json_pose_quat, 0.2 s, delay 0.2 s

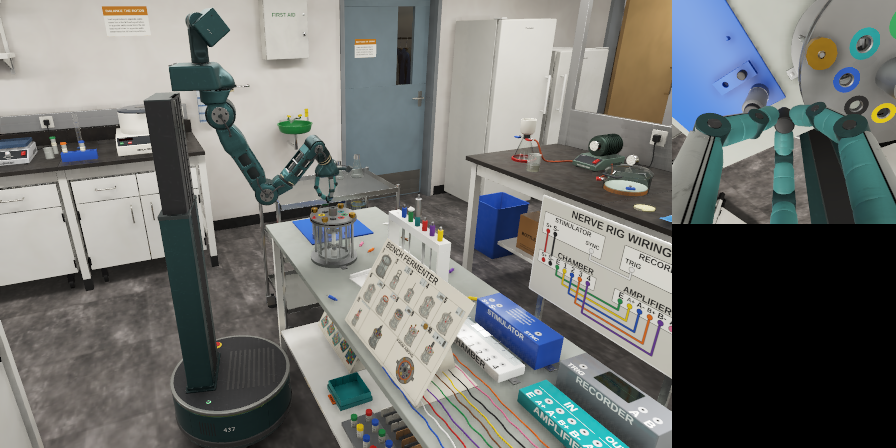R 472 65 227, 1 0 -100, -71 -70 -1, 12, tips 0 -14 151, 13 7 152, -12 7 151. Base. Camera 251 -1790 875, 12 92 -38, 99 -14 -2
{"arm": {"position": [0.472, 0.065, 0.227], "rotation": [0.003, -0.922, 0.388, -0.003], "gripper": 0.012, "thumb": [0.000, -0.014, 0.151], "index": [0.013, 0.007, 0.152], "middle": [-0.012, 0.007, 0.151]}, "base": [0.000, 0.000, 0.000]}

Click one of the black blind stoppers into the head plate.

{"arm": {"position": [0.472, -0.026, 0.262], "rotation": [-0.001, -0.871, 0.491, 0.002], "gripper": 0.034, "thumb": [0.000, 0.017, 0.130], "index": [-0.026, -0.015, 0.115], "middle": [0.025, -0.014, 0.117]}}
